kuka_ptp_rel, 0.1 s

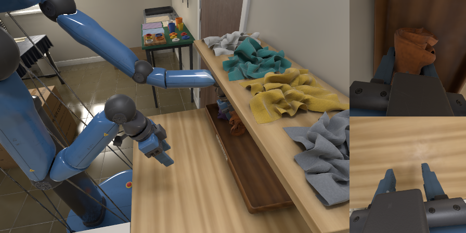R joints -1 -14 147 1 -108 -2, 379 -210 188, 42 2 -91, 5 -100 0, 50. L joints -15 38 53 4 -66 -78, 719 26 71, 39 -17 -90, -92 0 -40, 44. Torso joints 682. Base. Camera 387 -596 668, 6 76 -65, 99 -14 -8

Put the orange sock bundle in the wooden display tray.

R: PTP_REL {A1 0.03, A2 0.05, A3 -0.07, A4 0.02, A5 -0.01, A6 -0.02}
L: PTP_REL {A1 0.19, A2 2.43, A3 -5.32, A4 0.71, A5 0.63, A6 -0.32}
L: GRIP(44.1)
